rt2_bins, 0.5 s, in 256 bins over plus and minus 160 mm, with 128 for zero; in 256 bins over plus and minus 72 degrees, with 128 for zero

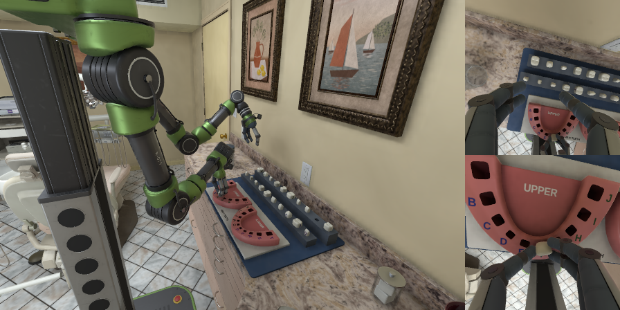R 405 110 70, 9 -5 -99, 24 -97 7, 15, tips 0 -17 145, 12 16 146, -12 16 146. L 634 224 267, 26 0 -97, 13 -99 4, 52, tips 0 35 145, 12 -34 147, -12 -34 147. Base. Camera 108 -760 634, 35 86 -37, 93 -38 1

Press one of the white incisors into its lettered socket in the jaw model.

0 128 128 123 128 128 128 254 128 128 128 128 128 128 128 128 128 128 128 128 128 128 128 149 128 128 128 128 128 128 128 128 128 128 128 128
